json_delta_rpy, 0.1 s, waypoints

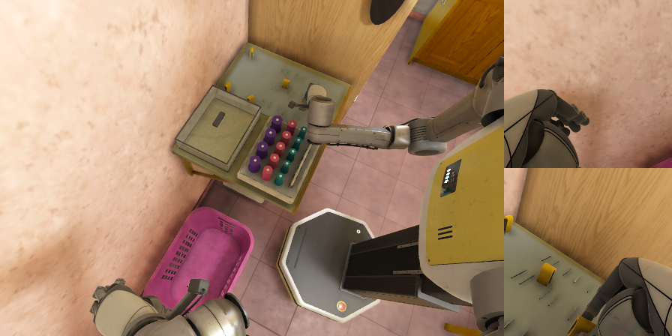R 431 -417 74, 18 -17 -97, 4 -98 17, 4, tips 16 34 134, 17 63 136, 7 47 74, -11 44 66. L 579 345 380, 0 0 -100, -100 0 0, 104, tips 9 10 133, 25 -112 135, 6 -113 135, -11 -113 131. Base. Camera 426 245 950, 10 -36 -93, -93 -35 3

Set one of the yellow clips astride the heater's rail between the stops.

{"right": {"position": {"x": -11.7, "y": 24.2, "z": 29.0}, "rotation": {"roll": -0.2, "pitch": -0.1, "yaw": 13.9}, "grip": 0.00, "thumb": {"thumb_x": 0.9, "thumb_y": 14.5, "thumb_z": -3.9}, "index": {"index_x": 2.2, "index_y": -13.3, "index_z": -4.3}, "middle": {"middle_x": 0.0, "middle_y": 0.0, "middle_z": -3.0}, "ring": {"ring_x": 0.0, "ring_y": 1.0, "ring_z": -3.0}}, "left": {"position": {"x": -0.2, "y": -0.2, "z": 0.2}, "rotation": {"roll": 0.1, "pitch": -0.1, "yaw": 0.0}}, "base": {"forward": -0.3, "left": -0.3, "turn_left": 0.1}}
